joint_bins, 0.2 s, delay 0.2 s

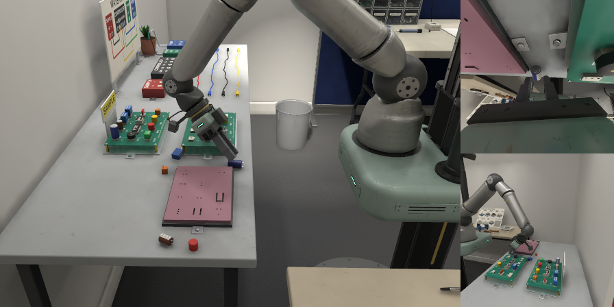R joints -1 45 -10 102 18 76 -13, 427 4 38, -61 27 -75, -17 -96 -20, 26. Torso joints 447. Base. Camera 409 906 559, 2 -87 -50, -100 -2 0

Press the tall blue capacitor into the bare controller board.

128 129 128 128 128 127 128 61 128 128 128 128
